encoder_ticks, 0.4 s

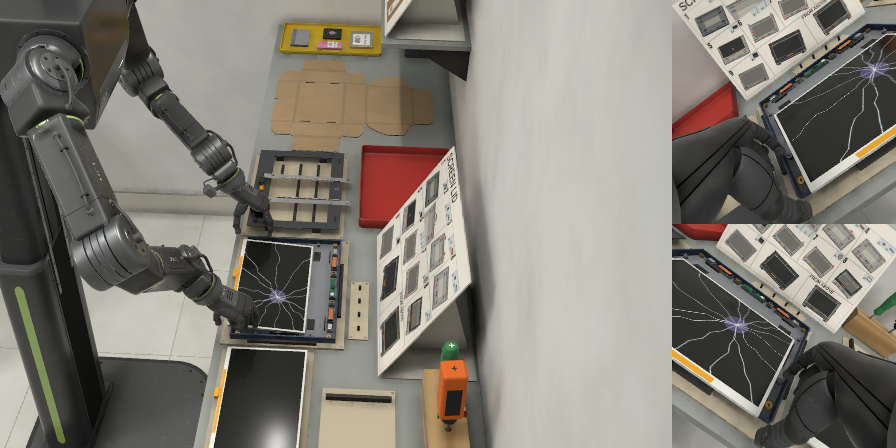R joints 47 50 -114 103 -11 -45 117, 362 -193 38, -5 15 -99, 100 1 -5, 41, tips 12 3 105, 13 76 106, 5 37 62, -8 34 55, -18 33 50. L joints -4 27 -46 102 -10 -52 62, 359 93 37, -4 -15 -99, -100 -1 5, 38, tips 13 -5 104, 13 -75 105, 5 -37 62, -8 -34 55, -18 -33 49. Torso joints 926. Base. Camera 609 -1439 1340, -3 77 -64, 100 6 2
2587,2623,748,3224,1918,1530,3378,41,12,3,105,13,76,106,5,37,62,-8,34,55,-18,33,50,2003,2357,1524,3205,1937,1455,2753,38,13,-5,104,13,-75,105,5,-37,62,-8,-34,55,-18,-33,49,926,0,0,2048

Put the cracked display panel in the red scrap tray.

2646,2577,718,3205,2025,1488,3308,40,13,4,105,12,77,106,5,37,63,-9,34,55,-17,33,51,2063,2329,1499,3177,1944,1374,2719,37,12,-6,104,13,-73,106,5,-37,62,-8,-34,56,-17,-33,50,926,0,0,2048
